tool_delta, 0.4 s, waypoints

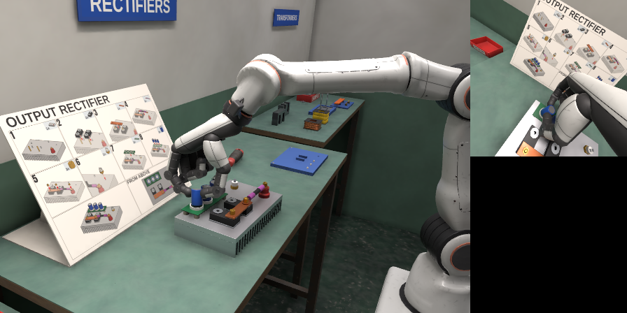R -60 398 771, 3 98 -21, -93 10 35, 8, tips 24 45 154, 25 85 156, 9 63 90, -14 59 80, -31 59 73. Base. Camera 476, 2 36 93, 100 -6 0

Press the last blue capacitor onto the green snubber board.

R501499500492486500492t501509497i501492497m500501499r500502499l500501500 B500500500
